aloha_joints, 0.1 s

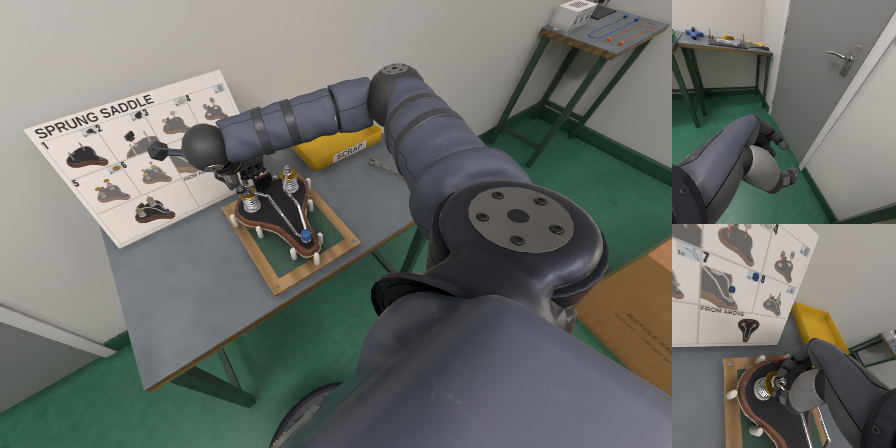R joints 79 47 -92 103 46 -95 111, 565 -280 928, 0 1 -100, 60 -80 0, 7, tips 14 31 124, 18 62 126, 7 44 71, -10 40 63, -22 41 57. L joints 8 50 -27 125 -3 -75 128, 535 303 931, 68 -31 -67, -41 -91 0, 19, tips 15 -23 125, 15 -70 125, 7 -44 74, -10 -41 66, -21 -39 60. Torso joints 715. Base. Head -50 53. Camera 97 -56 1418, 38 -46 -80, -77 -64 0
[0.146, 0.881, -0.466, 2.189, -0.047, -1.315, 2.238, 0.20, 0.015, -0.023, 0.125, 0.015, -0.070, 0.125, 0.007, -0.044, 0.074, -0.010, -0.041, 0.066, -0.021, -0.039, 0.060, 1.375, 0.820, -1.598, 1.795, 0.798, -1.660, 1.935, 0.07, 0.014, 0.031, 0.124, 0.018, 0.062, 0.126, 0.007, 0.044, 0.071, -0.010, 0.040, 0.063, -0.022, 0.041, 0.057, 0.715, 0.000, 0.000, 0.000, -0.873, 0.934]

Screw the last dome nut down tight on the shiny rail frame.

[0.146, 0.881, -0.466, 2.190, -0.047, -1.315, 2.238, 0.20, 0.015, -0.024, 0.125, 0.014, -0.070, 0.125, 0.007, -0.044, 0.074, -0.010, -0.041, 0.066, -0.021, -0.039, 0.060, 1.375, 0.820, -1.598, 1.796, 0.798, -1.660, 1.935, 0.00, 0.003, 0.037, 0.124, 0.028, 0.057, 0.126, 0.007, 0.044, 0.071, -0.010, 0.040, 0.063, -0.022, 0.041, 0.057, 0.715, 0.000, 0.000, 0.000, -0.871, 0.934]
